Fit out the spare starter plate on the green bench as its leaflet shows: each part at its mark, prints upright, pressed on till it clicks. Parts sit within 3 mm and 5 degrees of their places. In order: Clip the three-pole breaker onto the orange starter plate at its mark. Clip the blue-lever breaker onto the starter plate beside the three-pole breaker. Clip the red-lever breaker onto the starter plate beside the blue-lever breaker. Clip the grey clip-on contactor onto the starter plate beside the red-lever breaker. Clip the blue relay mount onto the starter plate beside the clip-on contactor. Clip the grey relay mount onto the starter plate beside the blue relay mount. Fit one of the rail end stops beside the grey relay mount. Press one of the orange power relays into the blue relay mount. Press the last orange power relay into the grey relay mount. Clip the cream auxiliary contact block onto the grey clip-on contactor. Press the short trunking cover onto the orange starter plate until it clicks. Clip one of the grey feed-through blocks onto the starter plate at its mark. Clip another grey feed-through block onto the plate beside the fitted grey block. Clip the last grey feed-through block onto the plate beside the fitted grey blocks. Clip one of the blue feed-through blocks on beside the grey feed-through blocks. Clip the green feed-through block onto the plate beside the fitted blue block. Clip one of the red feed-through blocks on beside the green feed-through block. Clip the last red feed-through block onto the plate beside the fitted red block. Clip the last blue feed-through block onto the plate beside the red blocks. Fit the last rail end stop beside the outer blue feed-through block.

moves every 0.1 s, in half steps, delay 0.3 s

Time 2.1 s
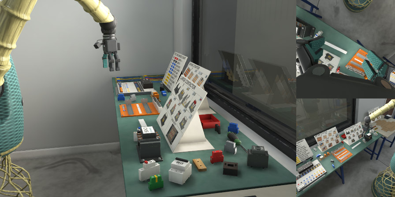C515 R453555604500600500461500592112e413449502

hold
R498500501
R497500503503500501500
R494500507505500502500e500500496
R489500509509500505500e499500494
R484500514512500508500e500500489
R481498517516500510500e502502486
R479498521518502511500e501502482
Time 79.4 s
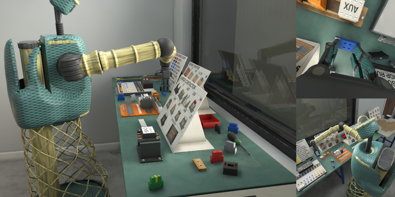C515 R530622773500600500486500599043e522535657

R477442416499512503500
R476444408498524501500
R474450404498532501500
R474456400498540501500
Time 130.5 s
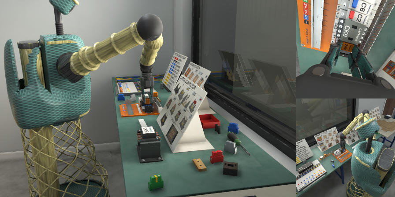C515 R497617674500600500599500514028e502506567

R498516501
R498524501
R498532501498500501500
R498534501
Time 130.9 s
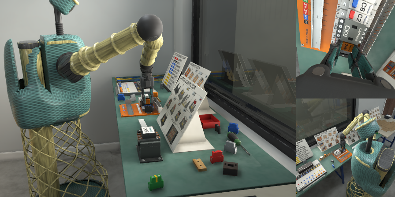C515 R497618674500600500599500514028e502506567

R498530501496500502500
R498532501
hold
hold
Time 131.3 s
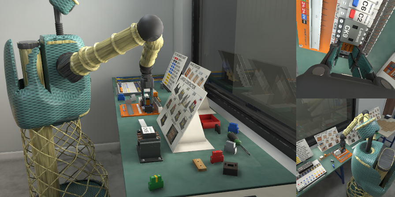C515 R497619674501600500599499514028e503506568

R498520501498500501500
R498508501500500500500
R498500501
R498496501
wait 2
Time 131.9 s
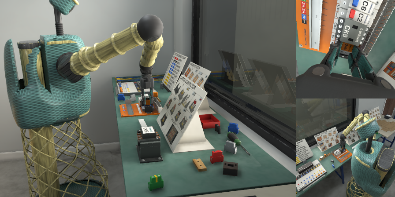C515 R497619674501600500599499514028e503506568

R498496501500500500514
hold
hold
R500498500
hold
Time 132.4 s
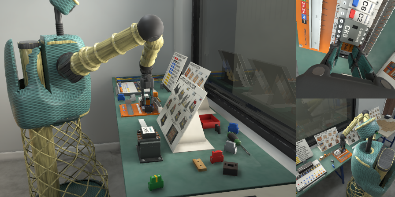C515 R497619674501600500599499514032e503506568

hold
hold
R499488503
R499476503
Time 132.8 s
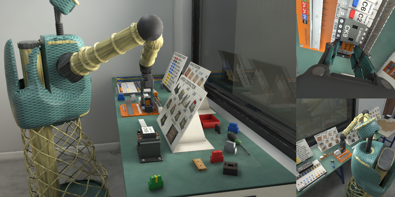C515 R497619674501600500599499514043e502506568

R500466504e491492491
R500460511
R504460533
R506462561500500500527
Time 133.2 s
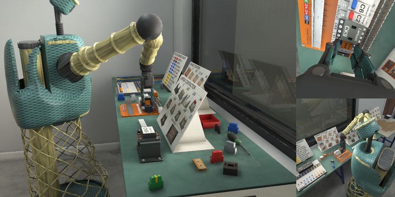C515 R497614675501600500599499514043e501504566

R509464584
R513470593
R518482597
R521494600
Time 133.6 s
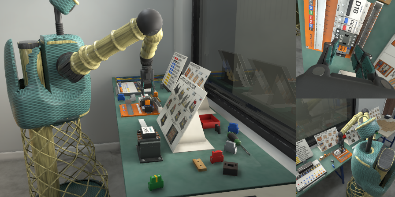C515 R498606686501600500599499514070e503497577

R522506602
R522516602
R523522599500500500500
R522524598
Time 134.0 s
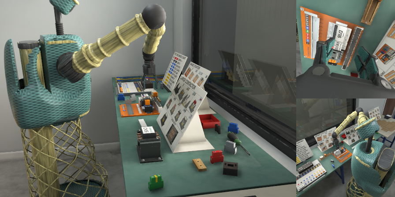C515 R502604707501600500599499514070e509494600

R522526598
R522528598503498501500
R522530591
R519528581502500499500
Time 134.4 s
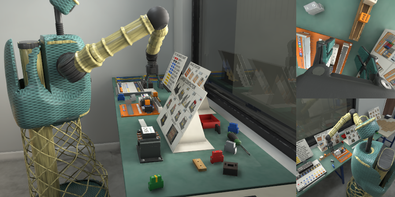C515 R507608729500600499599500514070e513497622

R512524551
R505520522
R503512503
hold
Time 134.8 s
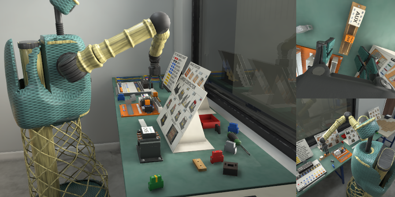C515 R511614746499600499599501514070e515502639

hold
R498500501
hold
hold
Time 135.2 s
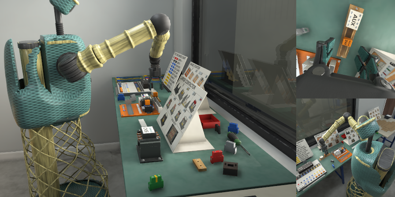C515 R511616746500600500599500514070e516503640

R501512497500500500477
R499526498
R500538500
R501540502500500500492
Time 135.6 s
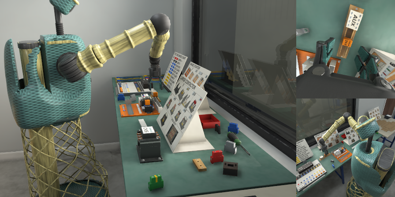C515 R511617746500600500599500515065e516504640

R501532502
R498520501500500500481
R498512501
R500506500
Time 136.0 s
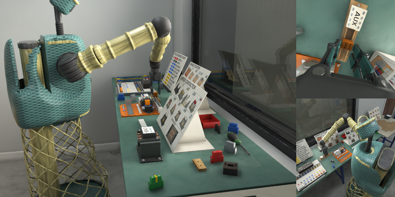C515 R511625746500600500599500515038e517508642

R498508501
hold
hold
R500496500
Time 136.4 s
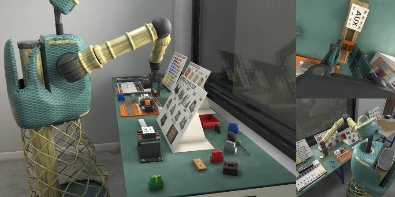C515 R511625746500600500599500515028e518508642

R500482500
R500462500
R498452496
R495450480
R492454458
R489452432
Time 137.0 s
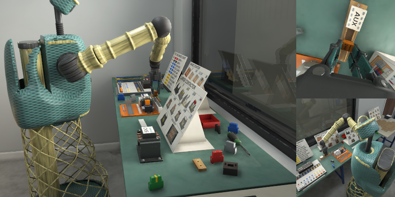C515 R511620746500600500599500515028e516505640

R487446418
R484448411
R484452406
R485456404
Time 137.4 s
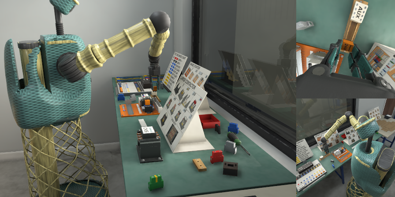C515 R509610735500600500599500515028e514498625

R484460402
R485466399
R486472397498502501500
R487480394
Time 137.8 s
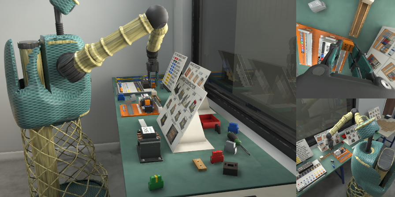C515 R506600715500600501599500515028e509493602

R487488394
R485500395e464532387
R485512399e465542393
R484530406
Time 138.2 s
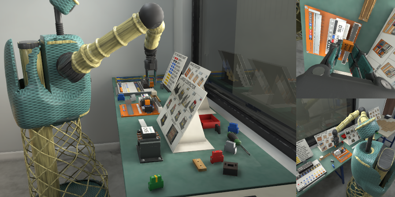C515 R503594692500600501599500514028e501494577

R483548420
R487564442
R491570467
R495556485
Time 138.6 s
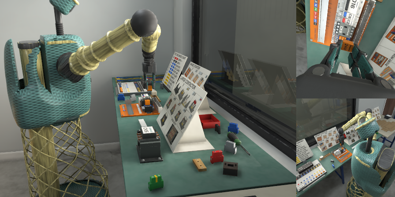C515 R500599671500600501599500514028e494505555

R498536495
R498516501
hold
hold
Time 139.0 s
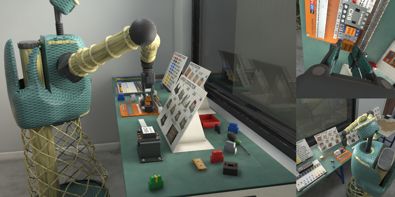C515 R498612665500600500599500514028e495510553

hold
hold
hold
hold
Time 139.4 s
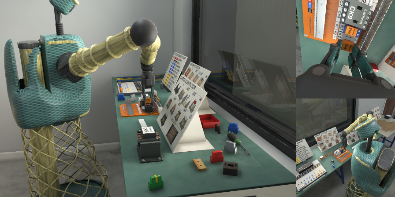C515 R498613665500600500599500514028e496510553

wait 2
R500504509
R498508514
R498512514
R500512509
R499512503
R498512501502500499500
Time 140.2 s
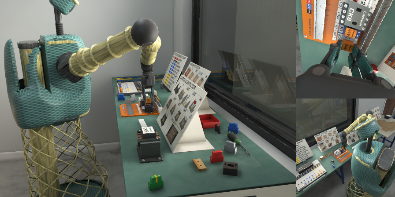C515 R498614667500600500599500514028e498509557

R498512501
R499510503
hold
hold
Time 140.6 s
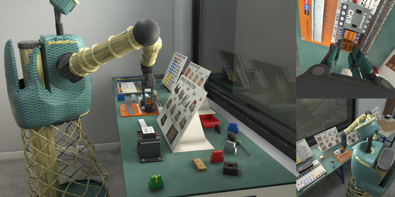C515 R498617667500600500599500514028e499510557

R500510500500500500500
R500516500
R500524500497500499500
R500532500
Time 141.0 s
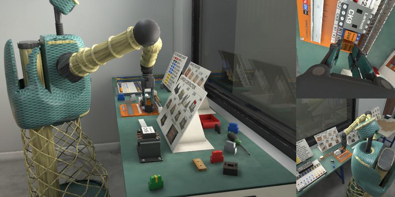C515 R498618667500600500599500514028e499510558

R500534500
R500532500e514514516
R500532500496500502500e516514515
hold
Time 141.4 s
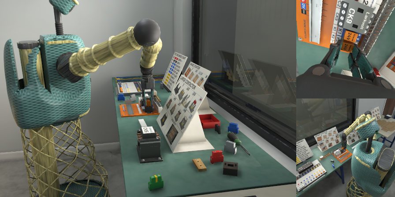C515 R498619667501600500599499514028e499511559

hold
R500520500498500501500
R500508500500500500500
R500502500
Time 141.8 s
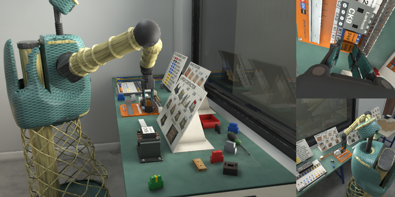C515 R498619667501600500599499514028e500511558

R501496502
R500496500
hold
hold
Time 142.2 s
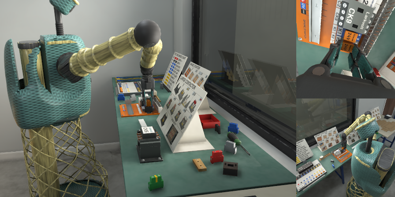C515 R498619667501600500599499514028e499511558

R500496500500500500514
hold
hold
hold
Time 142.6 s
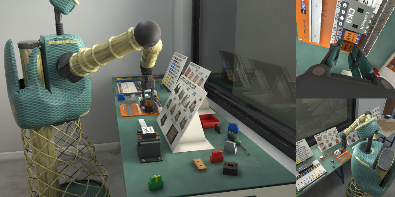C515 R498619667501600500599499514028e499511558

hold
R499500503
hold
hold
hold
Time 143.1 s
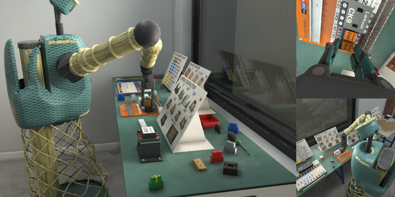C515 R498619667501600500599499514043e499511558

R500488500
R501474502
R500466504
R499466512
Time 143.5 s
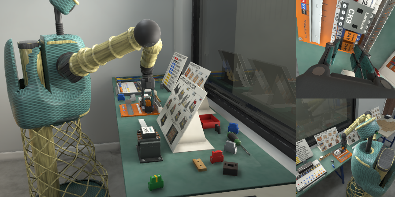C515 R498618667501600500599499514043e499511558

R500470535
R501476561500500500533
R501480585
R503480599
